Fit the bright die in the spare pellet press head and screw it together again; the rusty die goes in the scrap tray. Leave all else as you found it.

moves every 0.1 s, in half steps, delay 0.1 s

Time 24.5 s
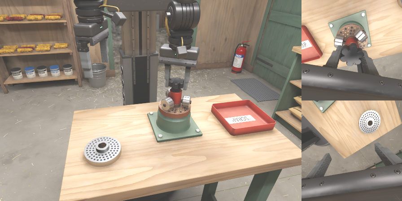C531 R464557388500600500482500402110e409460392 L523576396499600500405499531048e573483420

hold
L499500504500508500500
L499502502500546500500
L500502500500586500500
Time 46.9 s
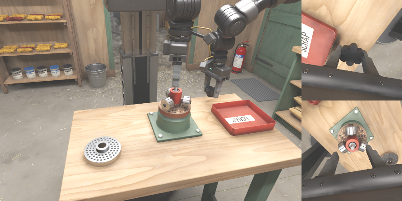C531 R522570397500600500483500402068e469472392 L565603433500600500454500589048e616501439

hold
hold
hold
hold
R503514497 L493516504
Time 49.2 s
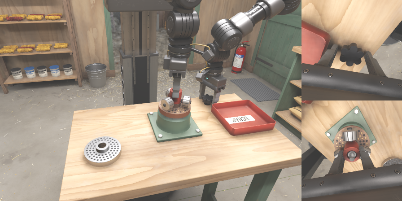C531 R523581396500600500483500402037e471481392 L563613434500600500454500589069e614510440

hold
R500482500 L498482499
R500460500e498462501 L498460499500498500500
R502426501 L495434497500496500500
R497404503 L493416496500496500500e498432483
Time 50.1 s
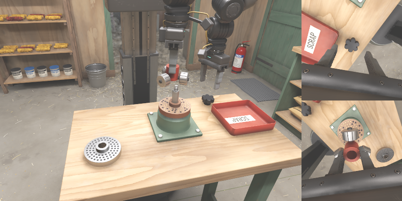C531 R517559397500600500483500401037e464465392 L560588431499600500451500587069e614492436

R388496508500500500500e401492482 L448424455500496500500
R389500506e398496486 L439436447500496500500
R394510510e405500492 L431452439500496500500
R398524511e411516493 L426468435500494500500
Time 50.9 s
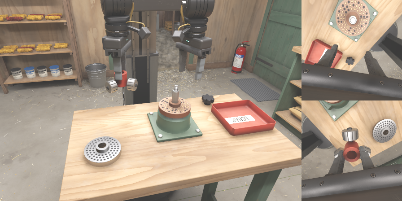C531 R476570399500600500483500401037e427469387 L533570406500600501445500584069e587475424

R465588505e478572496 L446500453498496501500e439506488
R480584505e490568499 L464500466498496501500e456504493
R493566502e500554500 L484500483e478502496
R498544501e500532500
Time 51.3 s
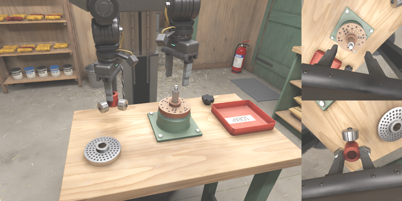C531 R469589400500600500483500401037e421484386 L522570397500600500443500582069e573474421

R499518502e500512500
Re502504501 Le502498501
L501500504500498500500
hold
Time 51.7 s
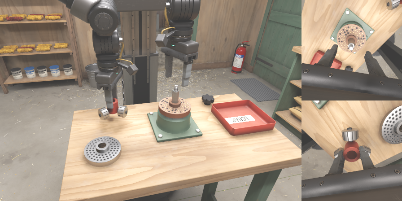C531 R469594400500600500483500402037e421490386 L522570397500600500443500582069e572474421

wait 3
R501492502
L501498502
R501492502
hold
hold
R501512502 L501516502
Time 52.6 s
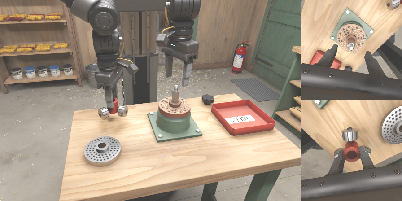C531 R469594400500600500483500402037e421490386 L522570397500600500443500582069e572474421

R501530502 L501536502
R499538502e504526501 L501556502
R500532500e506522502 L502564501
R499520502e503520503 L501566502
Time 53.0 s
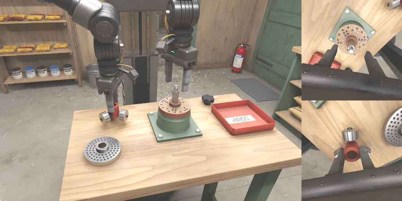C531 R469600400500600500483500402037e422494387 L522576397500600500443500582069e572479420

R499508502e504508501 L499560502
L499548502
L501534502
L500518500
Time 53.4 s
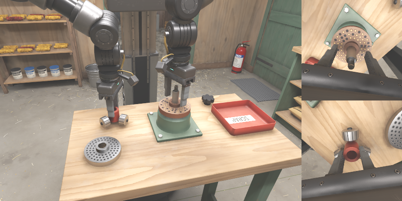C531 R469603400500600500483500402037e422497387 L523589397500600500443500582069e570488420

L500506500
hold
R499504502500500500531 L501498502498500499460
L499498502500500500460
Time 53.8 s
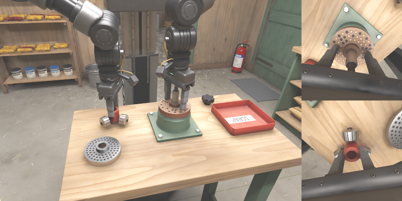C531 R469603400500600500483500402037e422497387 L523591397500600500443500582069e569490420

L500498500500500500460
L500500500500500500460
L500500500500500500460
hold
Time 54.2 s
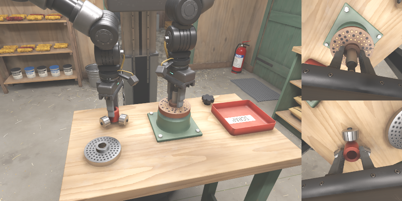C531 R469603400500600500483500402037e422497387 L523591397500600500443500582037e570490420

hold
hold
R500498500
hold
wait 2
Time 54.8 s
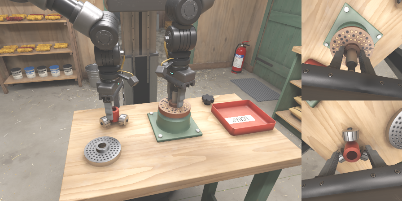C531 R469604400500600500483500402068e422497387 L523591397500600500443500582037e570490420

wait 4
R498482491 L499482502
R497464479 L499460502
R495456449 L498424501
R494462420e488460499 L499400502
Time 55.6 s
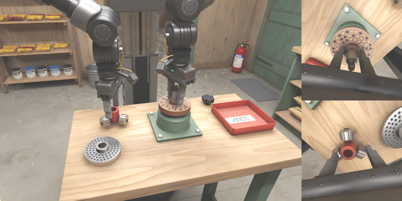C531 R469599397500600500483500401068e421494387 L523587397500600500443500582037e570488420

R493476399e496472499 L503382503
R493492391e504484499 L514386504
R491508390e515502498 L548416506
R493520401e523516498 L584456512
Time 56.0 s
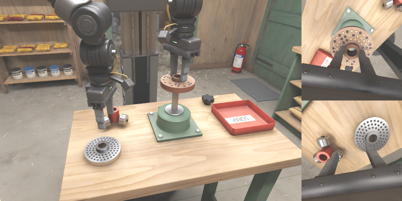C531 R467596375500600501483501402068e420488386 L524566397500600500443500582037e574473421

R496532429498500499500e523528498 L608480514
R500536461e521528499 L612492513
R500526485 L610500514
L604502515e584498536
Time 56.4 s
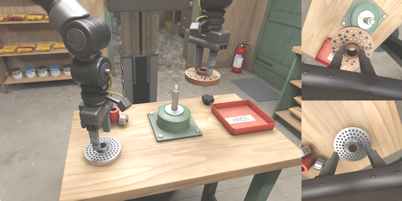C531 R467602362500600500483500401068e425493386 L546563399500600500443500582037e592469426

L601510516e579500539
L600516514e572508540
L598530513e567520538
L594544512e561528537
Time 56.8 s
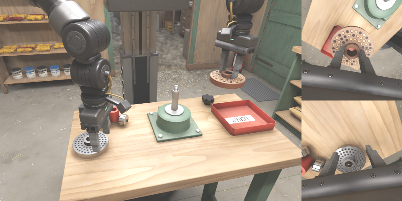C531 R466603362500600500483500401068e425494386 L568567402500600500443500582037e609470434

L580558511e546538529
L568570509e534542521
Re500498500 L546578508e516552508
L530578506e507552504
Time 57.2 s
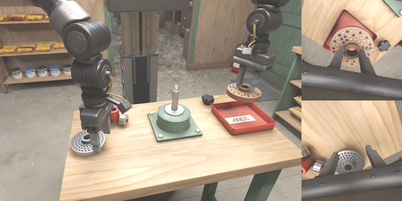C531 R467603362500600500483500401068e425494386 L584582404500600500443500582037e620478440

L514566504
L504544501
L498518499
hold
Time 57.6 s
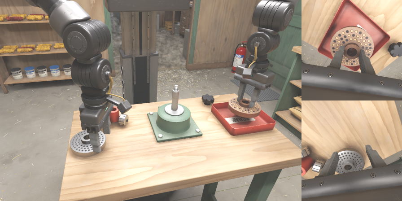C531 R467603362500600500483500401068e425494386 L587596404500600500443500582037e620489441

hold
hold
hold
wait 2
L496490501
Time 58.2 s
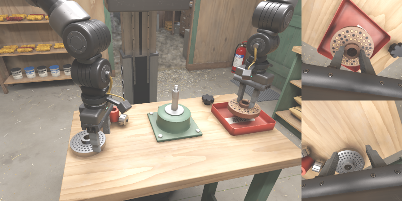C531 R467603362500600500483500401068e425494386 L587597404500600500443500582037e620489440

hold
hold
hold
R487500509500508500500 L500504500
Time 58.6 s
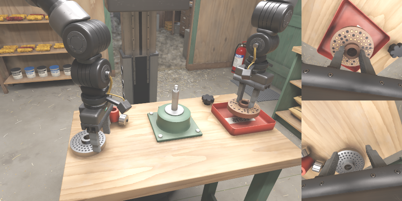C531 R467603362500600500483500401068e425494386 L587596404500600500443500582037e620489440

R472502520500516500500 L499518502501500498500
R453506531500520500500e444514510 L497530503
R443508537500522500500e428520516 L496532501
R445512535500520500500 L498528501
